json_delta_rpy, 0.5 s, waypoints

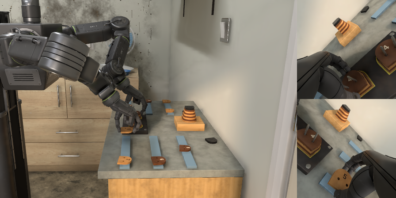R 410 -163 47, 1 0 -100, 100 4 1, 39, tips 12 12 104, 20 63 105, 5 63 105, -8 33 49, -18 34 44. L 439 48 46, 0 2 -100, -100 0 0, 46, tips 13 -8 104, 20 -66 105, 6 -66 105, -8 -35 47, -18 -34 43. Base. Camera 439 -1103 423, 5 96 -27, 100 -4 2

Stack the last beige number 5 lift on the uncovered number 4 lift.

{"right": {"position": {"x": 9.3, "y": 36.1, "z": 38.5}, "rotation": {"roll": 0.6, "pitch": 0.4, "yaw": 0.1}, "grip": 0.29, "thumb": {"thumb_x": 0.6, "thumb_y": 13.0, "thumb_z": -1.9}, "index": {"index_x": -0.8, "index_y": -7.3, "index_z": -1.0}, "middle": {"middle_x": -0.1, "middle_y": -6.0, "middle_z": -1.6}, "ring": {"ring_x": 0.0, "ring_y": 1.0, "ring_z": -1.7}, "little": {"little_x": 0.0, "little_y": 1.0, "little_z": -1.7}}, "left": {"position": {"x": 28.0, "y": 88.7, "z": 25.6}, "rotation": {"roll": -0.9, "pitch": 0.1, "yaw": 0.0}, "grip": 0.78, "thumb": {"thumb_x": 0.0, "thumb_y": 7.1, "thumb_z": 0.0}, "index": {"index_x": 0.0, "index_y": -10.5, "index_z": 0.0}, "middle": {"middle_x": 0.0, "middle_y": -10.6, "middle_z": 0.0}, "ring": {"ring_x": 0.1, "ring_y": 1.4, "ring_z": 6.9}, "little": {"little_x": 0.0, "little_y": 1.1, "little_z": 4.2}}, "base": {"forward": -0.1, "left": -0.1, "turn_left": 0.0}}
